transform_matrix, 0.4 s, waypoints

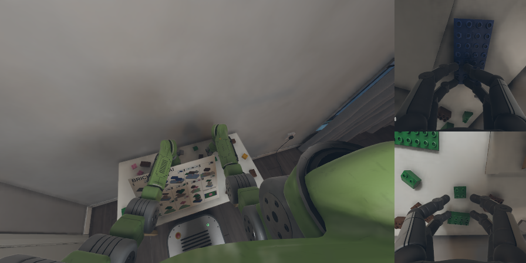R 486 -259 60, 1 0 -100, -2 100 0, 37, tips 18 -27 146, 18 26 147, -18 27 146, -18 -27 147. L 487 10 41, 4 -2 -100, 92 39 3, 7, tips 17 12 146, 18 -11 146, -18 -12 147, -18 16 147. Base. Camera 96 -22 908, 57 -17 -80, -29 -96 0
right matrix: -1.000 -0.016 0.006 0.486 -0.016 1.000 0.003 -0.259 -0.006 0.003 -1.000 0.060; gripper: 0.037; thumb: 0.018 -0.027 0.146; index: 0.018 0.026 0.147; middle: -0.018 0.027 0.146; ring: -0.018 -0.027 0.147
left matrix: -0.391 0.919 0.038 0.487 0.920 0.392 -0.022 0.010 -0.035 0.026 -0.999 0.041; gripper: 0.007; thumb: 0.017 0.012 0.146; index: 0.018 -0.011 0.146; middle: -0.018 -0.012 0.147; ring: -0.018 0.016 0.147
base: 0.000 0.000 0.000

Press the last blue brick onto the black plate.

right matrix: -1.000 -0.016 0.002 0.489 -0.016 1.000 0.004 -0.259 -0.002 0.004 -1.000 0.058; thumb: 0.018 -0.027 0.147; index: 0.018 0.027 0.147
left matrix: -0.391 0.920 0.035 0.491 0.920 0.392 -0.021 0.009 -0.033 0.024 -0.999 0.039; gripper: 0.000; thumb: 0.019 -0.015 0.130; index: 0.018 0.028 0.120; middle: -0.018 0.027 0.120; ring: -0.018 -0.025 0.121
